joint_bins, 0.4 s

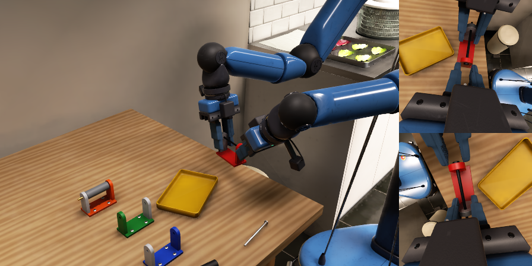R joints 11 32 77 16 -109 -89, 611 -265 100, 3 25 -97, 99 -14 0, 24. L joints -24 49 39 40 -79 -79, 623 -177 118, -9 -65 -76, -99 14 0, 20. Torso joints 728. Camera 1277 388 649, -58 -65 -49, -75 66 0

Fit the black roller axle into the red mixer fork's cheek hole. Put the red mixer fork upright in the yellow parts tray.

128 128 128 128 128 128 0 130 126 132 127 125 128 64 128
